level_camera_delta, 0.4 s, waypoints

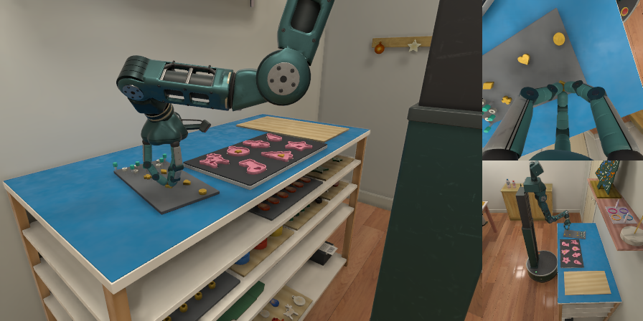R -171 273 629, 0 100 0, -27 0 -96, 5, tips 0 -9 152, 10 6 153, -10 6 153. Base. Camera 1115, 0 34 94, 100 1 0

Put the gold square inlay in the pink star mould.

R605492607500523500495t500506497i490495495m509495495 B500500500
